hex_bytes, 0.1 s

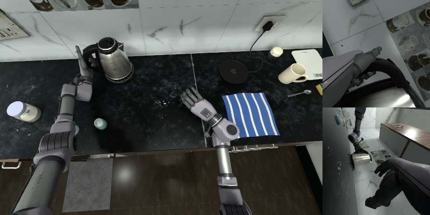R 140 619 287, -26 43 86, -77 -63 8, 75, tips 15 2 124, 25 92 126, 5 92 125, -15 92 122, -37 91 109. L -344 575 529, 68 -29 67, 71 4 -71, 0, tips 67 -95 80, 21 -35 71, 5 -38 70, -11 -32 56, -26 -31 60. Base. Camera 730, 0 93 36, 100 0 0

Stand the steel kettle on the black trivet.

800800800800800800380800800800800800800800800800800800800800800800800800800800800800FFF800800800800800800800800800800800800800800800800800800
